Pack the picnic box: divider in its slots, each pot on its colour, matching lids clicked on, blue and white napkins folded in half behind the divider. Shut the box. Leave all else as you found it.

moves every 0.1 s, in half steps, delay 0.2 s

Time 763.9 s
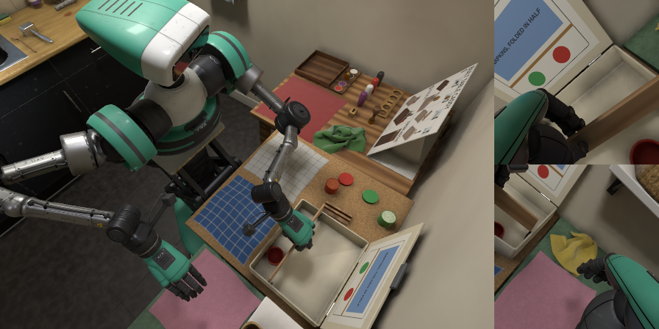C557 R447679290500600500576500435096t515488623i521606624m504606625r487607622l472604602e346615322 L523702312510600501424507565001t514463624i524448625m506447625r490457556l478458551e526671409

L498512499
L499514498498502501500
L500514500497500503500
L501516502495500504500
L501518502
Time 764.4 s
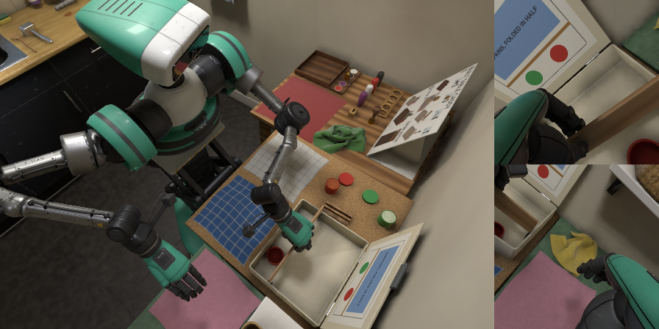C557 R447679290500600500576500435096t515488623i521606624m504606625r487607622l472604602e346615322 L523704312509600500425507565001t514463624i524448625m506447625r490457556l478458551e526673409

L501520502e502502508
L500520500
L498512499
Lt504484494i497511496m500508496
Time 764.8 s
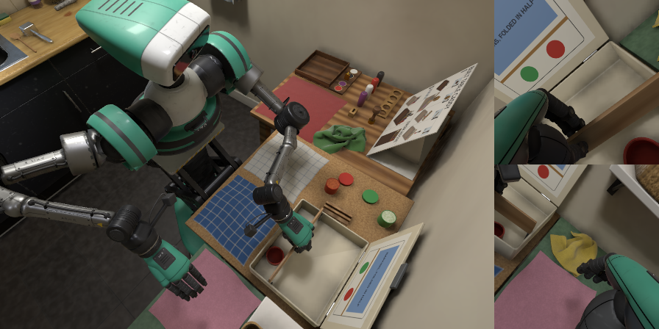C557 R447679290500600500576500435096t515488623i521606624m504606625r487607622l472604602e346615322 L523708312508600498424507565001t514463624i524448625m506447625r490457556l478458551e526674411

hold
L500498500
L500500500
L500512500
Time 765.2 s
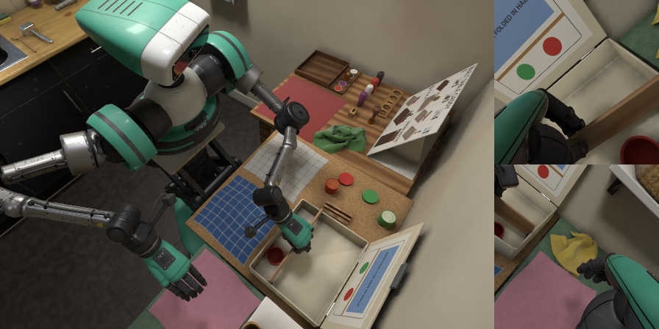C557 R448679290500600500576500435096t515488623i521606624m504606625r487607622l472604602e346615321 L523709312508600498424507565001t515464624i524448626m506448625r490457556l478458551e526674411

L500526500
L500532500
L500532500
L499532502
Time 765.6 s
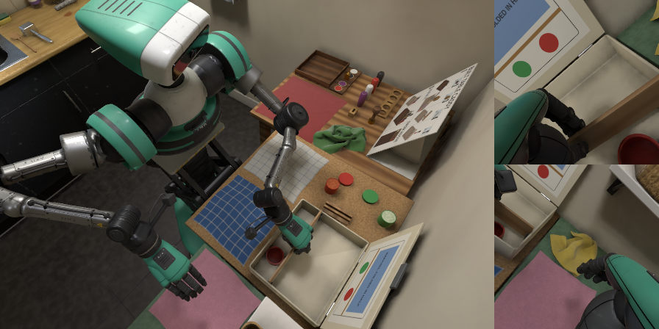C557 R447679290500600500576500435096t515488623i521606624m504606625r487607622l472604602e346615321 L523713312508600498424507565001t515464624i524448626m506448625r490457556l478458551e525676411

L499530502
L501518502
hold
hold
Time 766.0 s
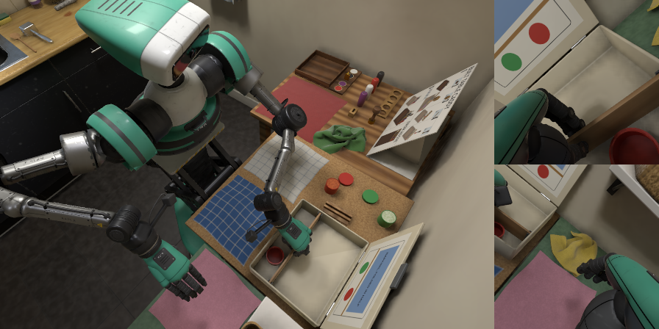C557 R447679290500600500576500435096t515488623i521606624m504606625r487607622l472604602e346615321 L523718312508600497424508565001t515464624i524448626m506448625r490457556l478458551e524678412

hold
Lt503487496i497508496m500505497
L500504500t501496499i499503499m500502499
Lt500501500i500499500m500499500
L500498500t500501500i501499500
L501482502t500502500i500498500m500498500
L502462501t500502500i500498500m500497500
L514442504501494504500t500505500i500491501m500492500r500501501l500501501e515476494
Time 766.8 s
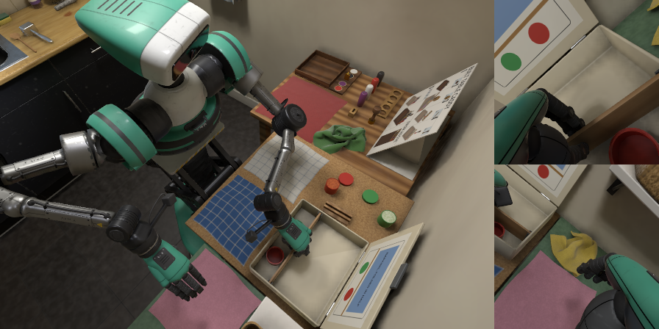C557 R447679290500600500576500435096t515488623i521606624m504606625r487607622l472604602e346615321 L523718312508600498424507565004t515466624i524446626m506446625r490457556l478458551e524678412

L529434508502488508500t500510500i500484500m500487500r500500503e517470495
L557444517501478510500t500515500i499486500m500483500r500500504l501502505e520476505
L581464527497468511500t500518500i499486499m500482500r500501503l501501504e519486515
L599484534494460508500t500519500i500483499m500482500r500503504l501502504e520494525
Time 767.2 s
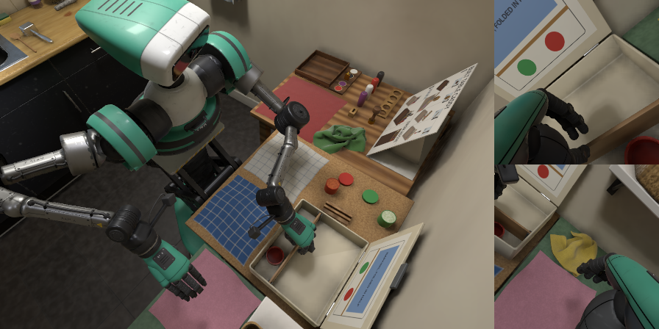C557 R447679290500600500576500435096t515488623i521606624m504606625r487607622l472604602e346615322 L527707313504600499421504561022t515473624i524435626m507436625r490458558l478459552e528673412

L606494536490456503500t500519500i500480499m500482500r500502504l501502503
L609500539488456501500t500519500i500479500m500482500r500501505l501501503
L609502537487456499500t501516499m500483500
L609502537488454501500t501510500i500491500
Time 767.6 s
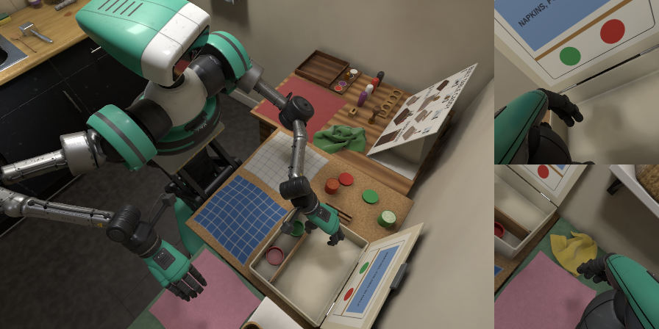C557 R447679290500600500576500435096t515488623i521606624m504606625r487607622l472604602e346615322 L547704320500600494407502536066t514495625i524414625m507414625r490460563l479462557e531672417

L607502538488454501500t500503500i500494500l500499501
L607500538488456501500e511488509
L607500538487456499500e509484504
L609500537487454499500e507482496
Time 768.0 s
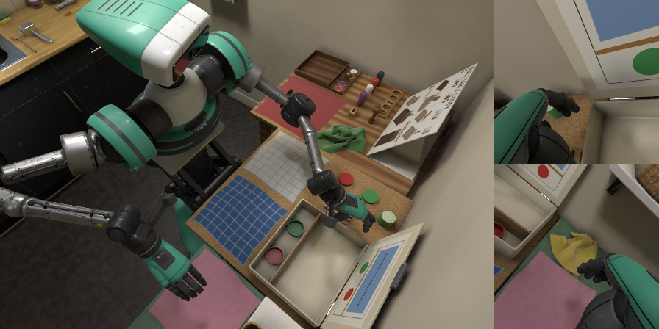C557 R447679290500600500576500435096t515488623i521606624m504606625r487607622l472604602e346615322 L570704327502599485400503504093t515508624i524400626m507400625r490460566l479461559e533671420

L606504536487454499500
L604514535489458499500
L592522532491462498500
L556518521493476498500
